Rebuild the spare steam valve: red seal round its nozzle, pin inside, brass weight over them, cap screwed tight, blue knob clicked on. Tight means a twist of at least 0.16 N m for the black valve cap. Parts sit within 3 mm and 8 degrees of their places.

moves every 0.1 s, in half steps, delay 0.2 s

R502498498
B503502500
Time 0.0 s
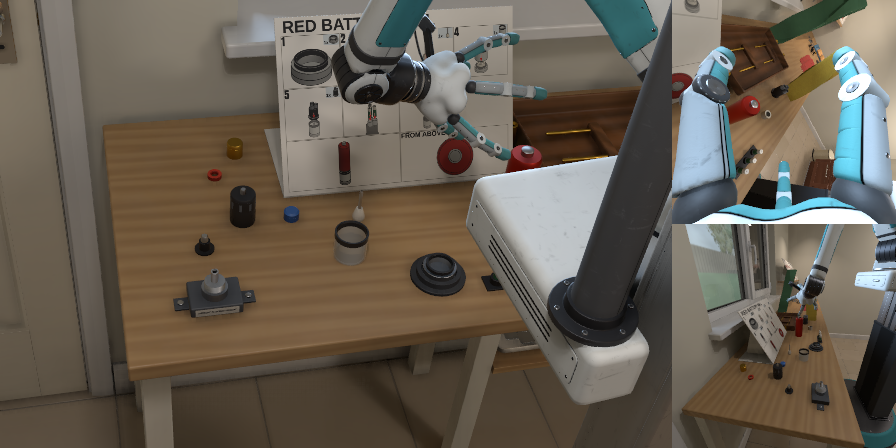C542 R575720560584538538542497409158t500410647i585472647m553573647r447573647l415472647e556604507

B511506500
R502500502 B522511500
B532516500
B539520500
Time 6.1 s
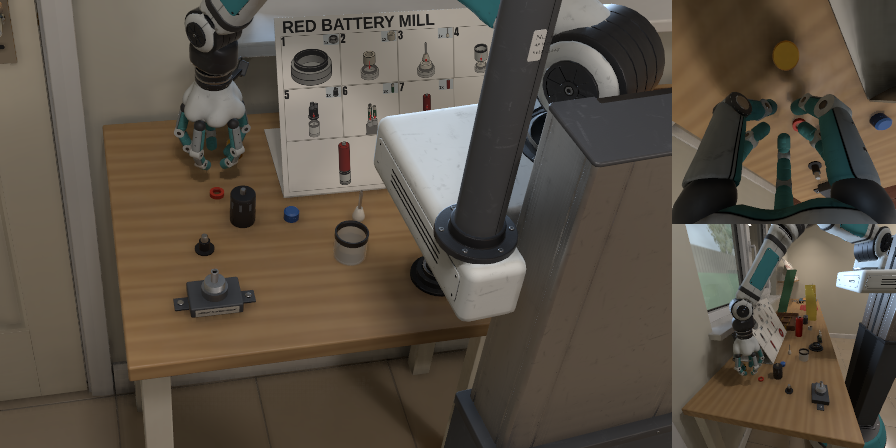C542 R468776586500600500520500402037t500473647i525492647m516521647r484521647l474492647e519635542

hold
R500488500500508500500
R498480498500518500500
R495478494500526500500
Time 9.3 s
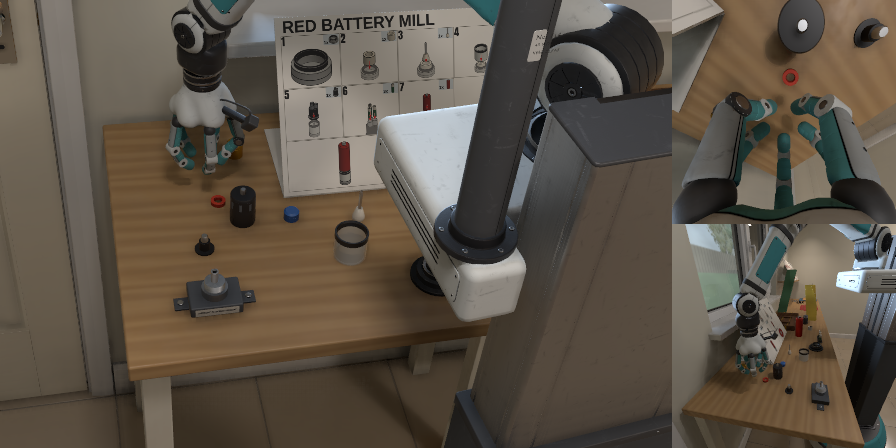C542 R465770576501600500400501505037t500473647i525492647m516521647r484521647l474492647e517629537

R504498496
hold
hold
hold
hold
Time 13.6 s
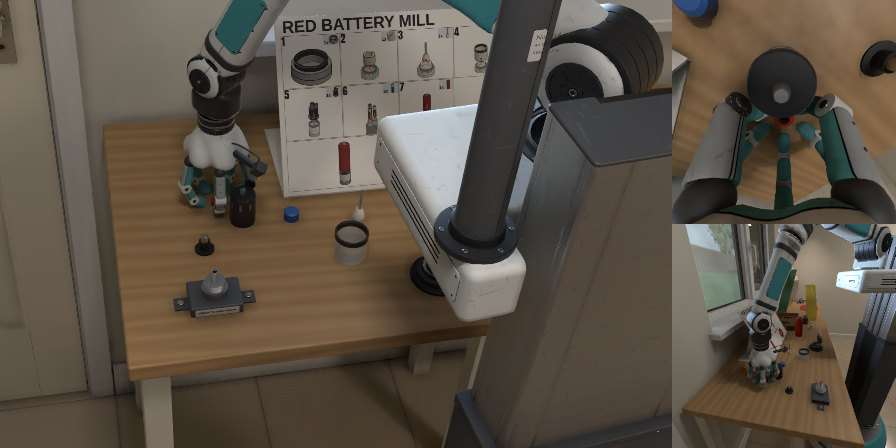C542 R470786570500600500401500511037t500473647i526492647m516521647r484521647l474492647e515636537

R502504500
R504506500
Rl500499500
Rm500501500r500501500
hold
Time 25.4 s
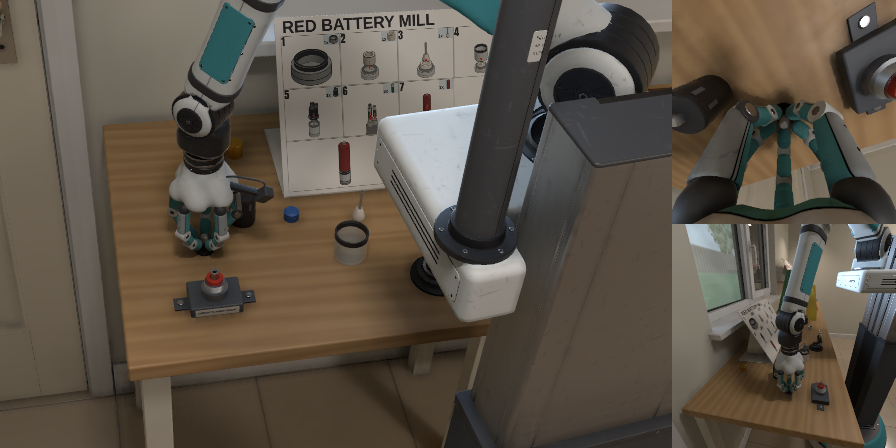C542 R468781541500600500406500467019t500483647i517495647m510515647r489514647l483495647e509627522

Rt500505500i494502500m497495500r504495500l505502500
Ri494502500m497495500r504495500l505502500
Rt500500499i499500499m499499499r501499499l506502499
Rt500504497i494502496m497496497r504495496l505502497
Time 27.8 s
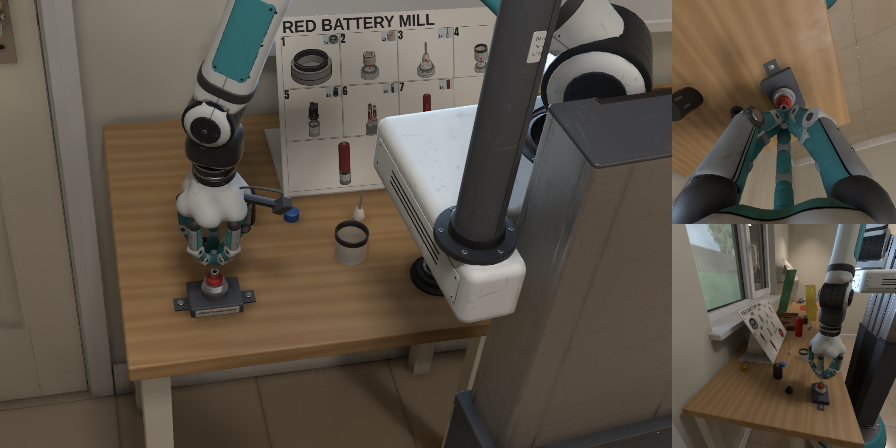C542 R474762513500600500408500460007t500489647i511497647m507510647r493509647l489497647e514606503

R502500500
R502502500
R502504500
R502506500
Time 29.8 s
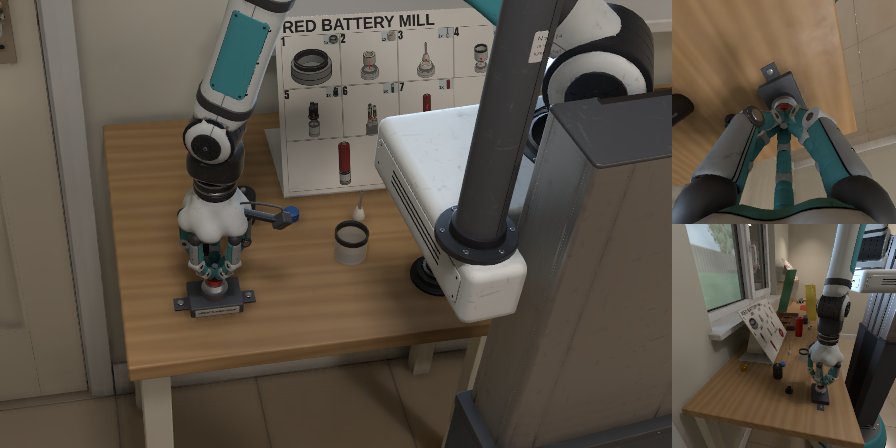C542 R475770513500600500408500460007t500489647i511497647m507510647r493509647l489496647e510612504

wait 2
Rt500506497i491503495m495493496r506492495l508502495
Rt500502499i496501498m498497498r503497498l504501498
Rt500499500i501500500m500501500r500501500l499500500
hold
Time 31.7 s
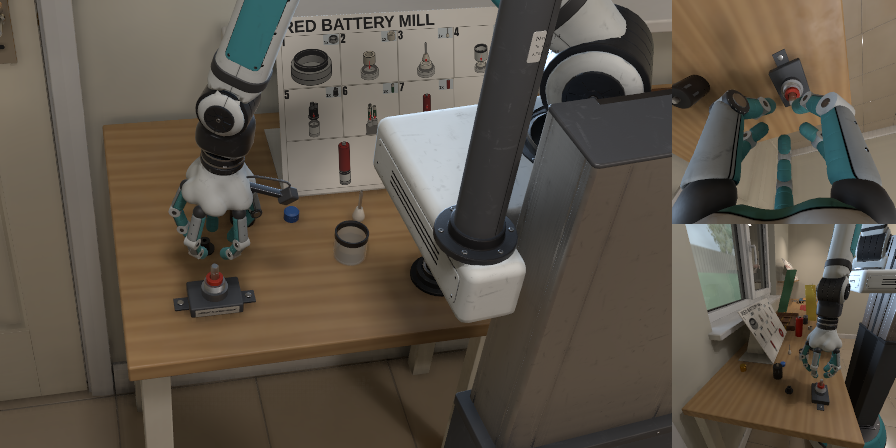C542 R474756519486599504411489456043t500470646i528491647m517524646r483524647l472491646e521598507

R483458576512498517500
R472482583508492499500
R468510587502484484500
R469528593498482476500
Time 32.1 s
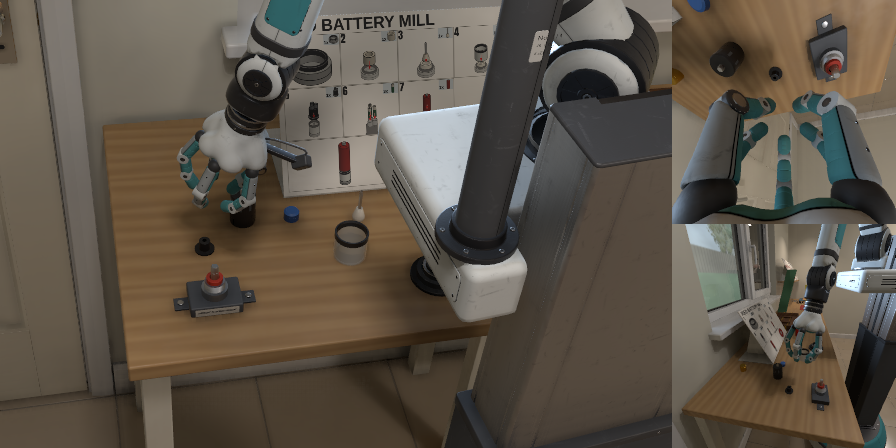C542 R471748536471595513414480452043t500470646i529491647m517524646r483524647l472491646e526595513

R469534597496480474500
R471538595494480475500
R471540593490482477500
R474538589490482479500
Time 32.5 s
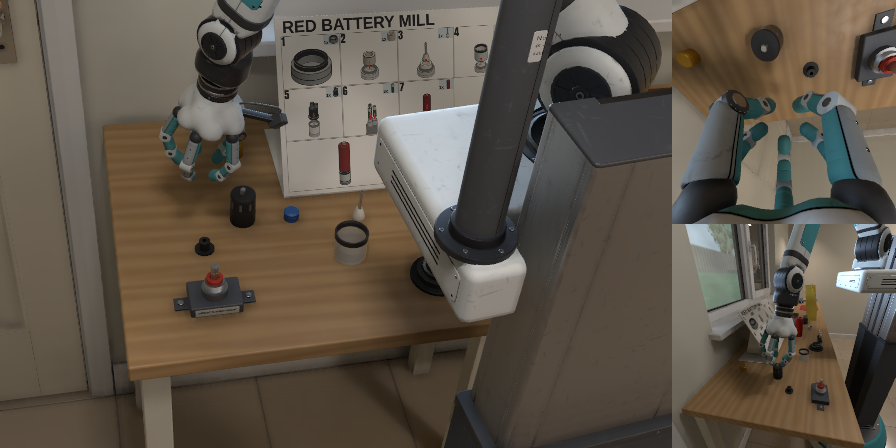C542 R465753554485598508419492442043t500470646i529491647m517524646r482524647l472491646e522605522

R476536585488482481500
R481532578489482485500
R489530571491482489500
R493528569491482491500
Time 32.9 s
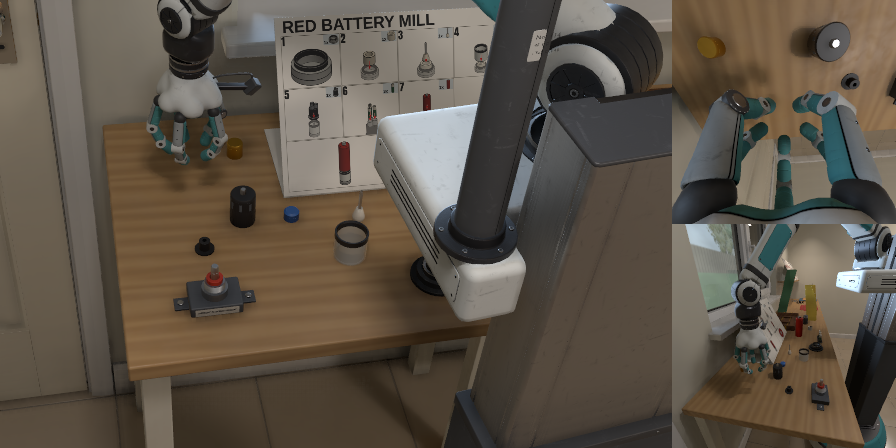C542 R458763576503600497428500430043t500470646i529491647m517524646r482524647l472491646e516632537

R507530572491480495500
R528536578494474499500
R549532570501472506500
R567522546507474513500
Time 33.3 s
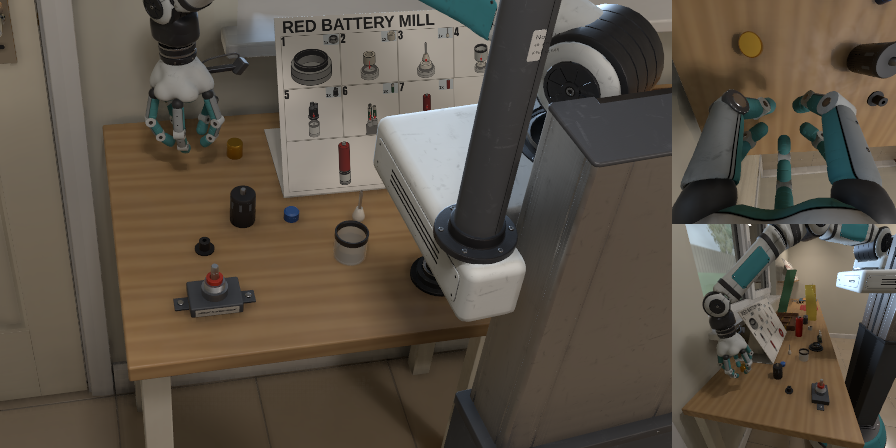C542 R459771592510599491440499420043t500470646i529491647m517524646r482524647l472491646e518653544

R569508526511478515500
R563502506511484513500
R546498498509490509500
R524498498505496506500
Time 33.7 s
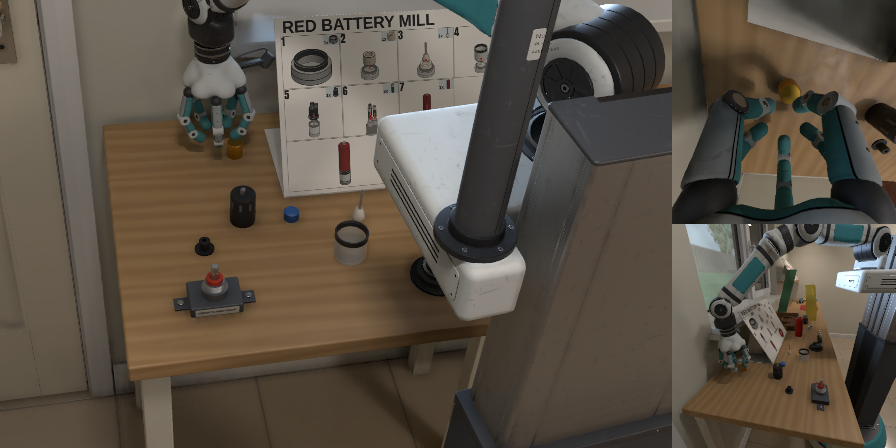C542 R470775602504600495455498411043t500470646i529491647m517524646r482524647l472491646e523647549

hold
hold
hold
hold
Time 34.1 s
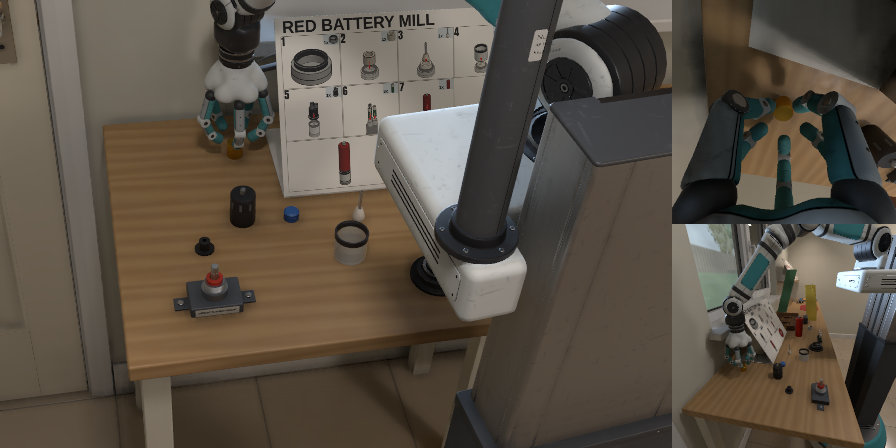C542 R476776602500600499459499409043t500470646i529491647m517524646r482524647l472491646e525640550

R504496498
hold
R502496498
hold
hold
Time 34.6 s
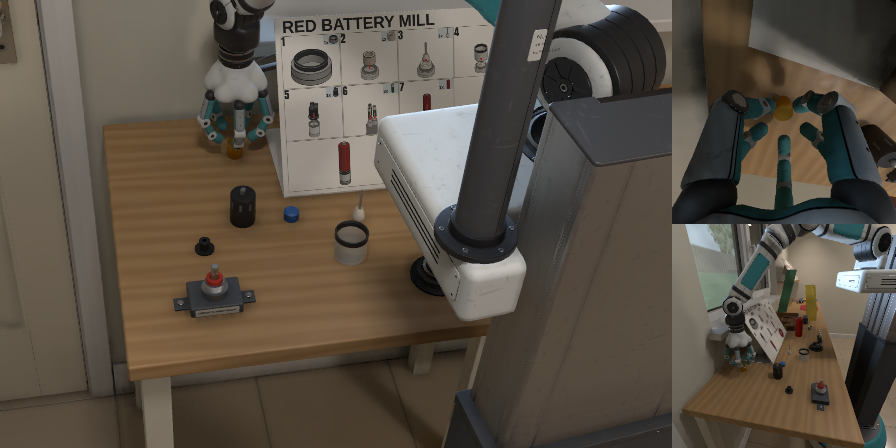C542 R476775602500600499459499409043t500470646i529491647m517524646r482524647l472491646e525639550

hold
R504512500502500500500
R506526501
R504532502
R502526502
R502514498
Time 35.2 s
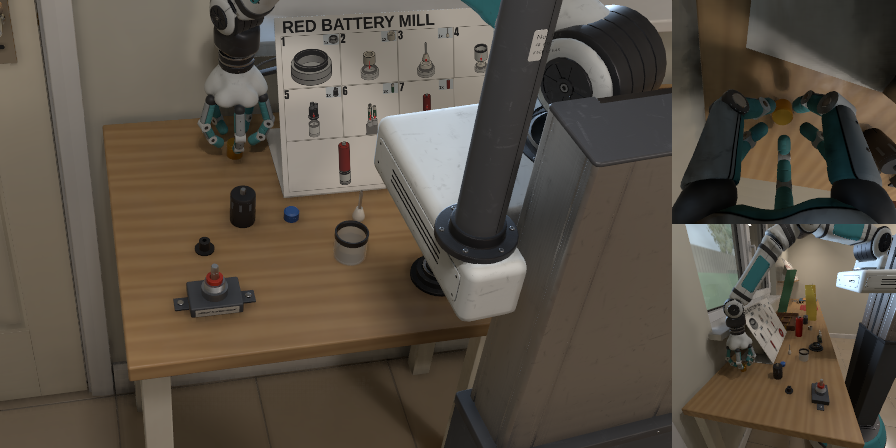C542 R476779602500600500459500409043t500470646i529491647m517524646r482524647l472491646e525644550

R502502498
hold
hold
Rt500503500i497501500m498498500r502497500l503501500
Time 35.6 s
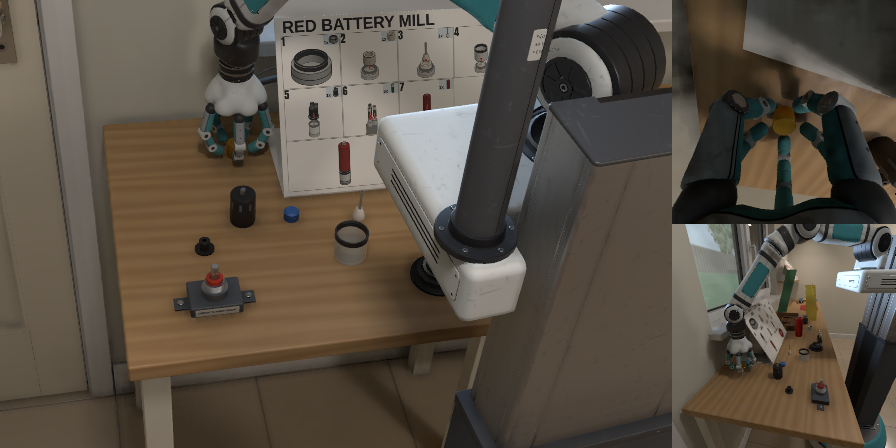C542 R476783602500600500459500409043t500470646i529491647m517524646r482524647l472491646e524645550

Rt500504500i495501500m498496500r503496500l504501500
Rt500504500m498496500r503496500
Rt500504500i495502500m497496500r503496500l504502500
Rt500504500i495502500m497496500r503496500l504502500
Rt500504500i495502500r503496500l504502500
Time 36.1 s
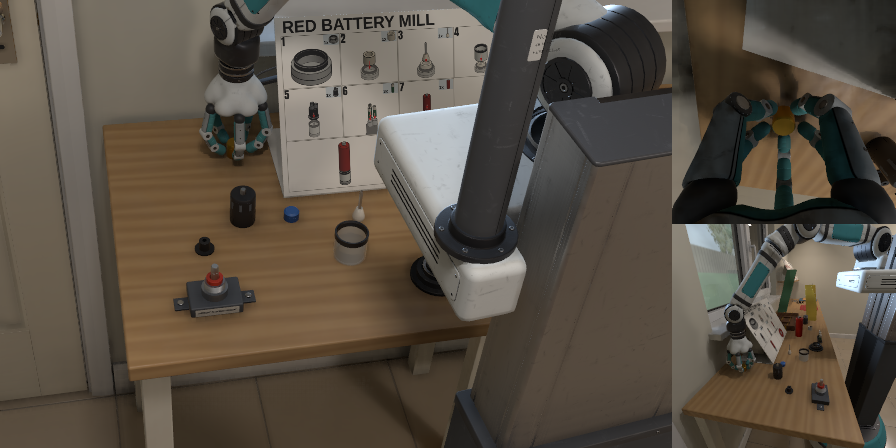C542 R476783602500600500459500409035t500474646i525492647m515521646r485521647l475492646e524645550

Rt500504500i495502500m497496500r503495500l505501500
Rt500504500i495502500m497496500r503495500l505501500
Rt500500501i497501500m497496500r500499500l501500500
Rt500502499i495501498m498497498r503496498l504501498
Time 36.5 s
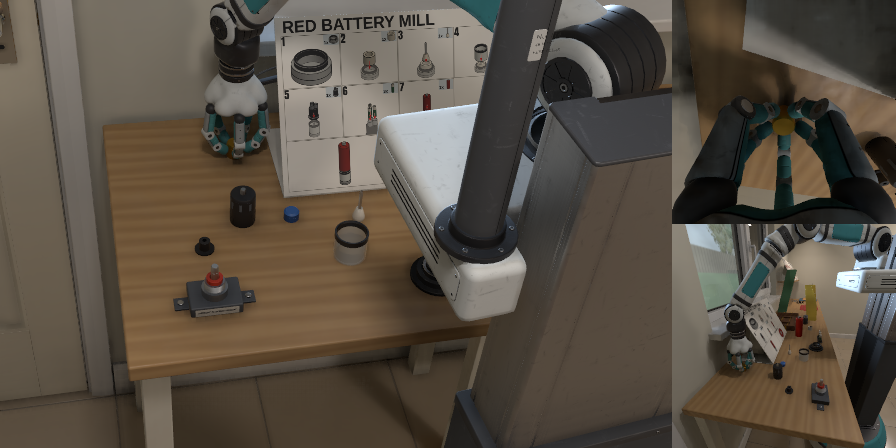C542 R476783602500600500459500409026t500479647i520494647m512517647r488517647l479493647e524645550

Rt500506496i491503494m495493495r506492494l509503495
Rt500510494i486505491m492490492r509488491l514505492
R502494500m492489493r509488492
R502484500t500509496i487504493m493490494
R498480496502498502500l513504493
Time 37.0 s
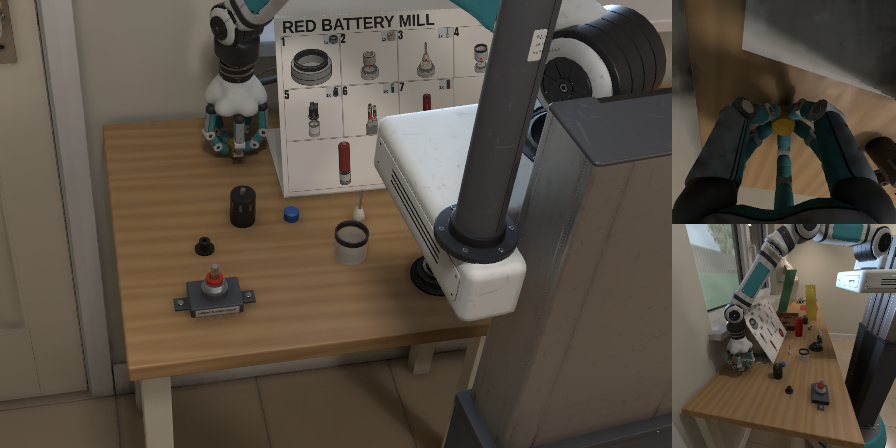C542 R476783602500600500459500409023t500480646i518494646m511515646r488516646l480494646e524646550

R489484493507492505500
R469484487509484509500
R442478478511478511500
R423470467513472511500
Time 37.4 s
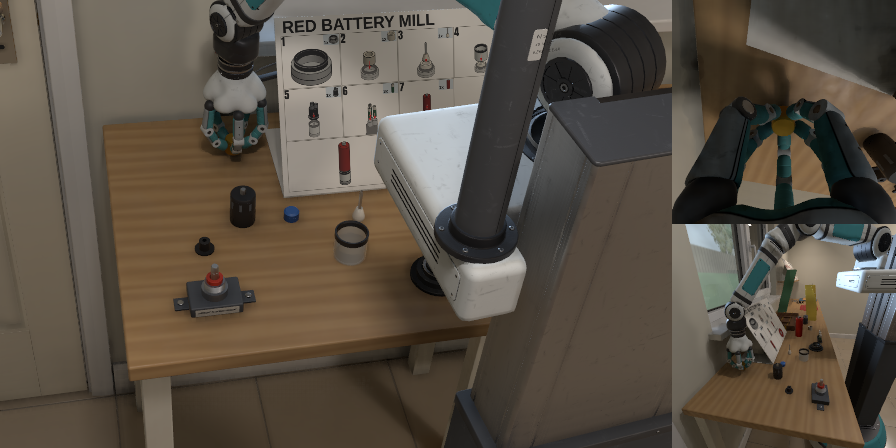C542 R474780601497600503463502407023t500480646i518494646m511515646r489516646l481494646e524641549

R410464460513470511500
R407462457511470511500
R409462455511470511500
R415460448511470511500
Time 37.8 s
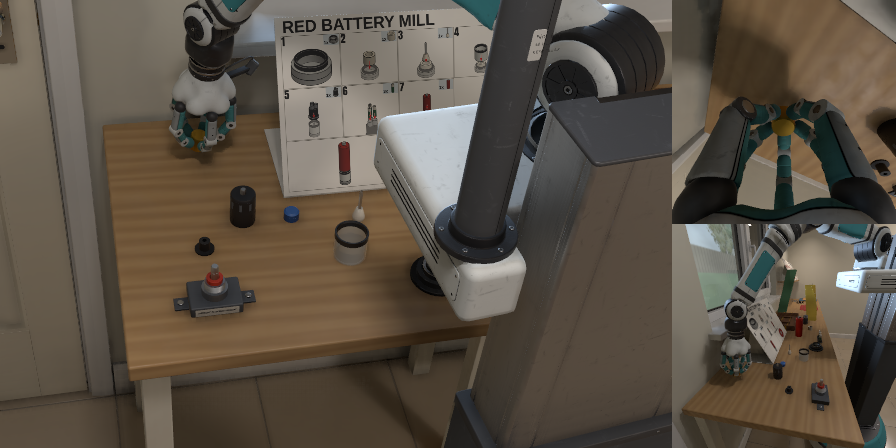C542 R456774594488599511482509402023t500480646i518494646m511515646r489516646l481494646e517638541

R418460442511472511500
R437458430509476513500
R466458415509482515500
R507464409505492514500m492491494l513503494
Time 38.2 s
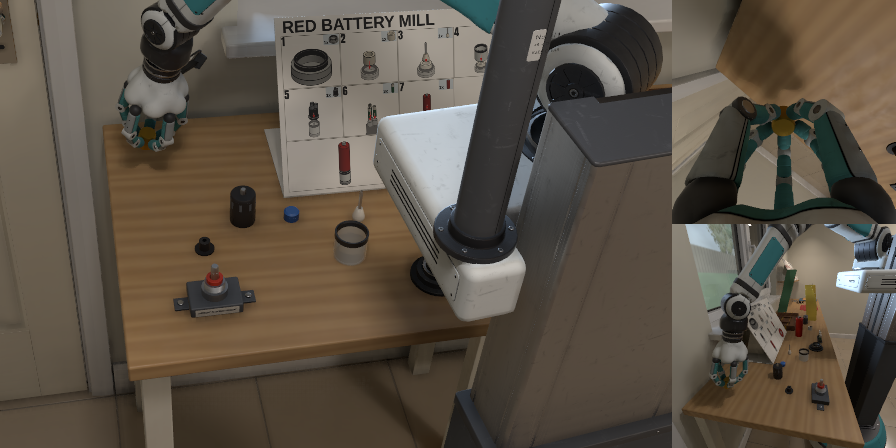C542 R438767584479597515501515401023t500480646i518494646m511515646r489516646l481494646e513635534

R546472411501502512500
R570482417497510508500
R581488422492516505500
R581492424490518501500
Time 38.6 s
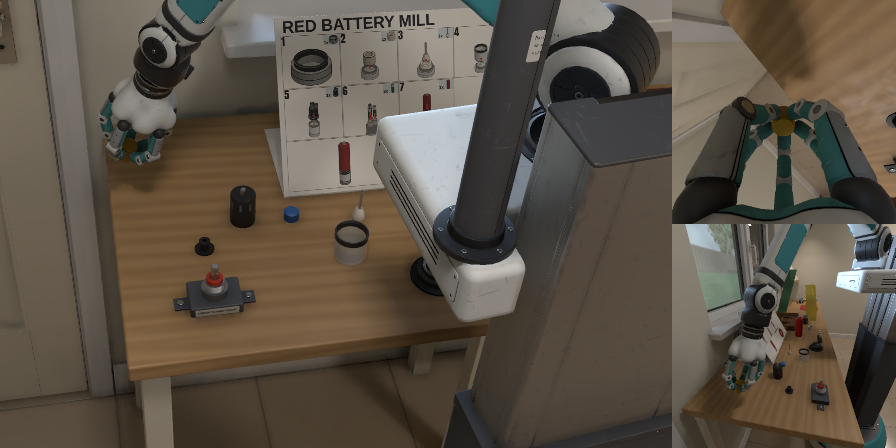C542 R438759565468593517506520402023t500480646i518494646m511515646r489516646l481494646e513620525

R579494422488518499500
R574494416488518497500
R570494413485516493500
R561496408485514487500i488505494r507488494l513503493
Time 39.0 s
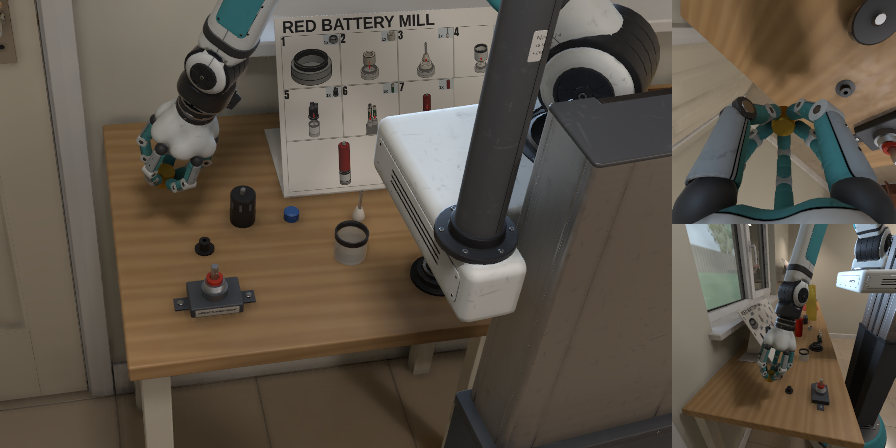C542 R455758548468594515493514401023t500480646i518494646m511515646r489516646l481494646e517608519

R553496402484514483500
R543500403484514477500
R534504410485512471500
R522510432489508473500
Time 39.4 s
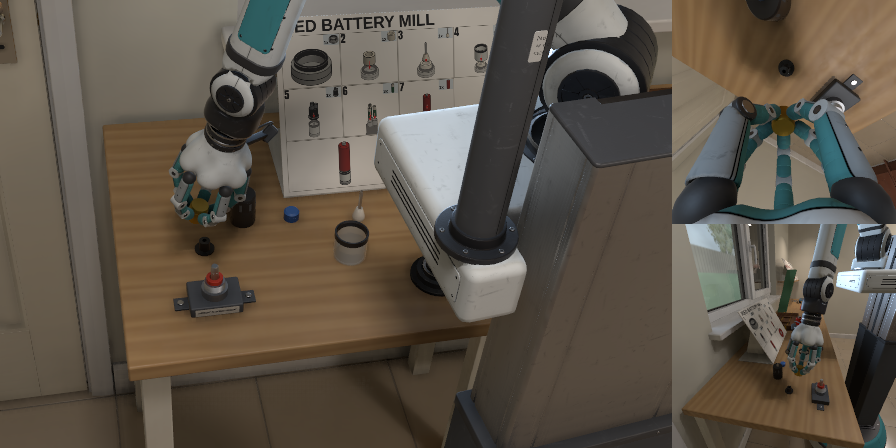C542 R469757528477597508482504402023t500480646i518494646m511515646r488515647l481493646e519602510

R510512461492504477500
R504510483494500482500
R501504494
Ri487503494m493490494r509489493l513504493
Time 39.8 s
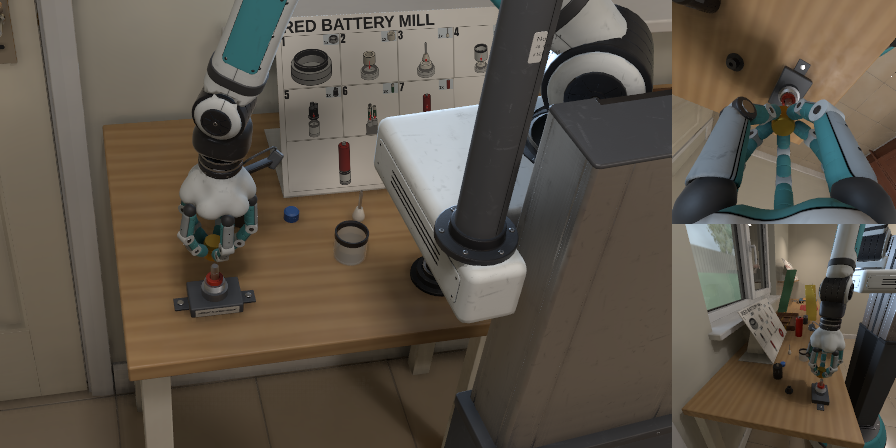C542 R474760513497600501475501403023t500480646i518494646m511515646r488515647l481493646e516603503

hold
hold
hold
hold
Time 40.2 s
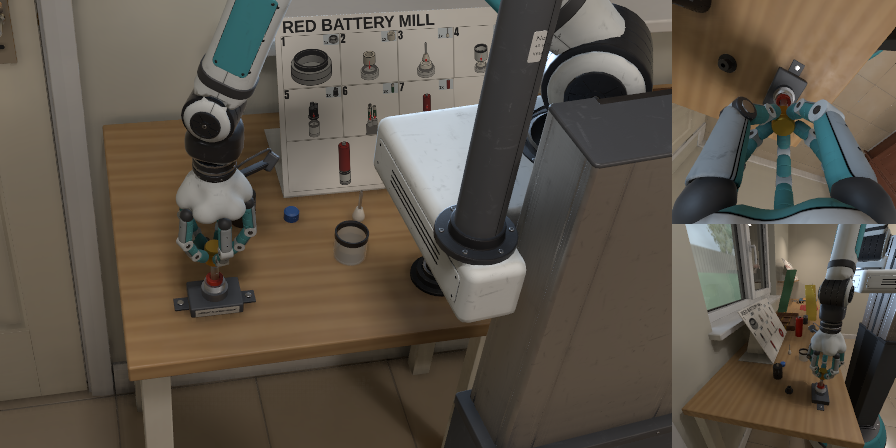C542 R475760513500600500476500403023t500480646i518494647m511515646r489516647l481494646e515604503

R502498502
hold
hold
hold
R502500498
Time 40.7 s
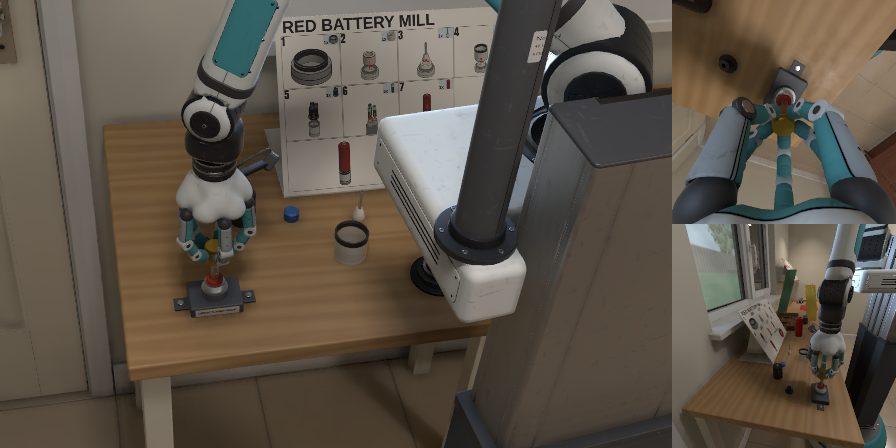C542 R474761513500600500476500403023t500480646i518494647m511515646r489516647l481494646e515604503

R502502498
R502502498
R502502498
R502504498
R502506498
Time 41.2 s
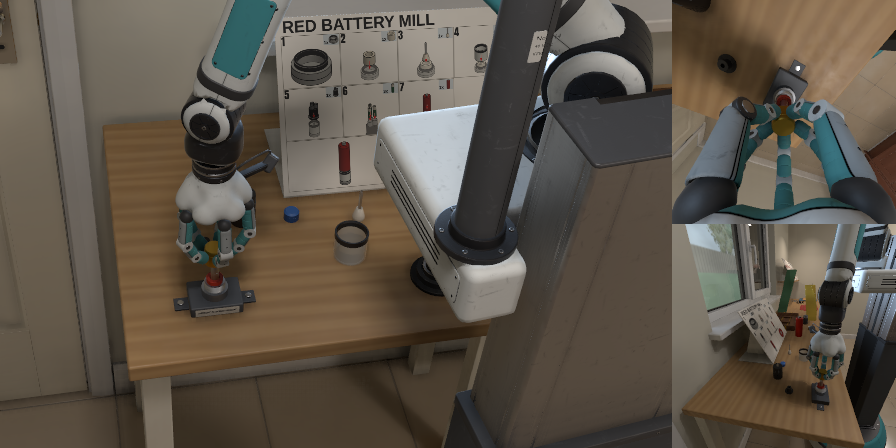C542 R474761513500600500476500403023t500480646i518494647m511515646r489516647l481494646e514605503

R502506498
R504508500
R504508500t500509495m493491494r507488492
R502506500
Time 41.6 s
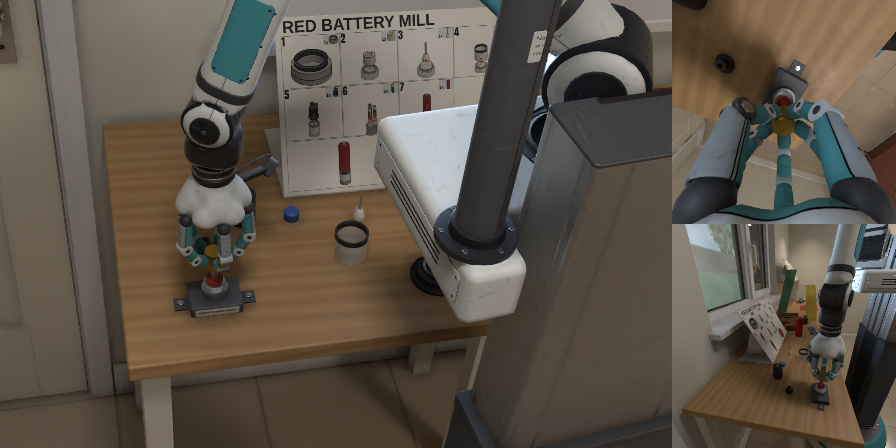C542 R474763512500600500476500403023t500480646i518494647m511515646r489516647l481494646e513607503

R500506500
R502508500i487505492r507489493
R502508500
R502508498
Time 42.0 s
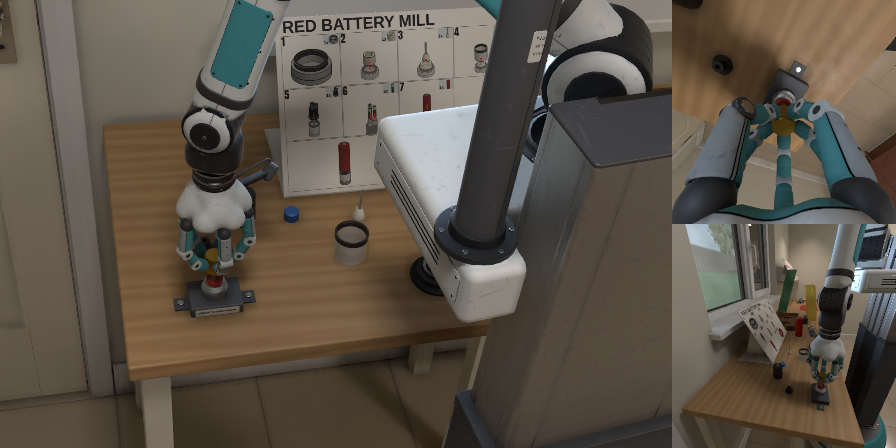C542 R474765513500600500476500403023t500480646i518494647m511515646r489515646l481494646e512608504

R502508498
R504506500
R502506500
R502508500
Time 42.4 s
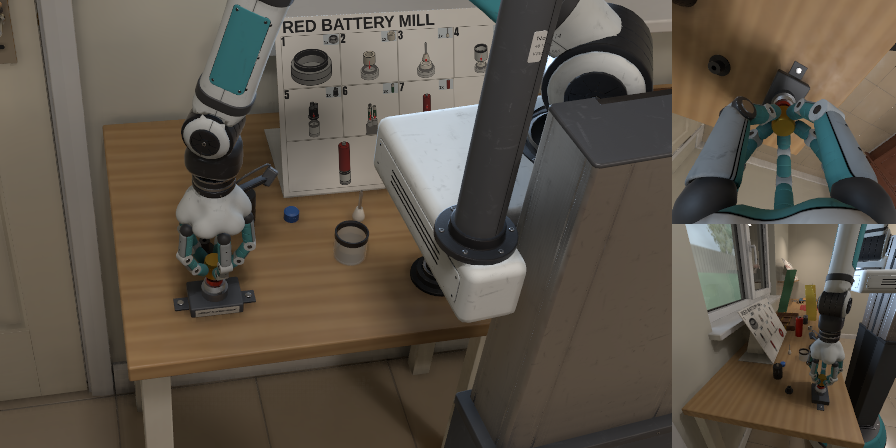C542 R474768512500600500476500403023t500480646i518494646m511515646r489516646l481494646e511610504

R502508498
R502508500
R502508500
R502498500i487504494l512504494
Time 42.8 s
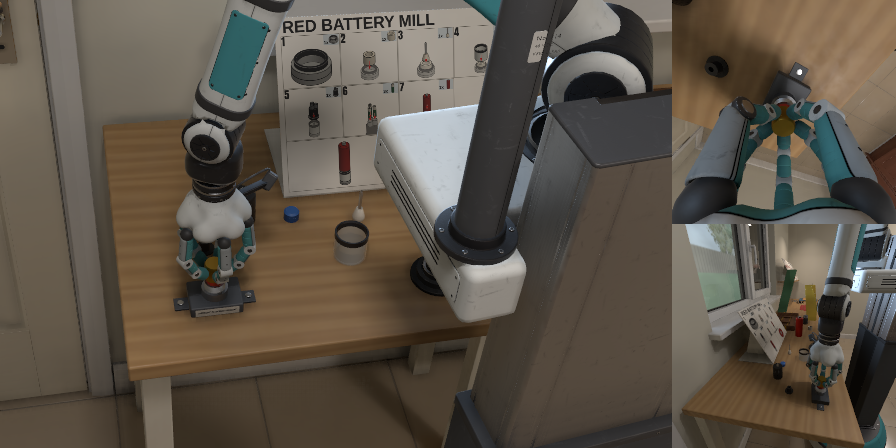C542 R474769513500600500476500403022t500480646i518494646m511515646r489515646l481494646e510611504

hold
hold
hold
hold
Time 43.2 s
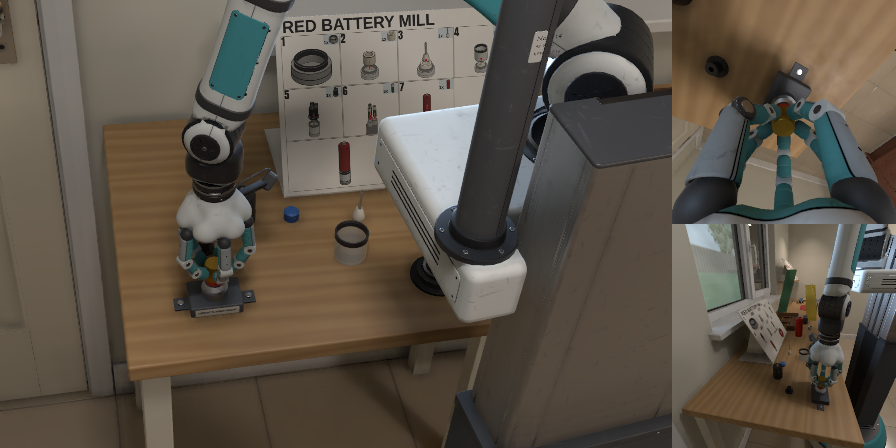C542 R474769513500600500476500403022t500480645i518494646m511515646r489515646l481494646e510611504

hold
R502498498t500507497i490503495m494493496r506491495l510503495
R502498498500502500500t500503498i496501498m498497498r502496498l504501498
Rt500500499i501500500m500501500r500501500l499500500
Rt500499500
Rm500501500r500501500
R502498500t500499500i501500500m500501500r499501500l499500500
